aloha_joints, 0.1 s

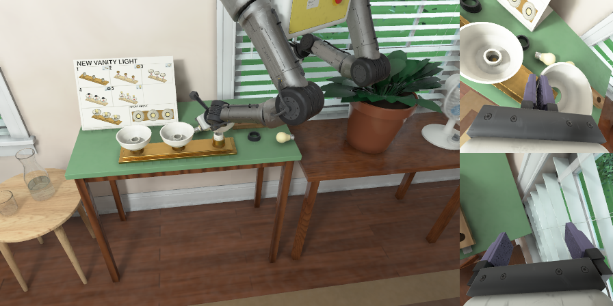R joints -40 -3 13 131 32 -49 99, 268 -257 230, 72 19 -67, 64 -56 52, 94. L joints -51 -4 8 118 50 -25 139, 180 238 154, 76 -17 -63, -4 -98 21, 7. Torso joints 620. Base. Camera -715 850 874, 60 -50 -63, -63 -78 2
[-0.897, -0.061, 0.146, 2.061, 0.867, -0.437, 2.427, 0.07, -0.691, -0.052, 0.223, 2.279, 0.553, -0.864, 1.730, 1.00, 0.620, 0.000, 0.000, 0.000]

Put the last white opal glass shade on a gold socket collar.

[-0.899, -0.004, 0.109, 1.990, 0.922, -0.327, 2.416, 0.00, -0.690, -0.052, 0.224, 2.281, 0.551, -0.865, 1.731, 1.00, 0.619, 0.000, 0.000, 0.000]
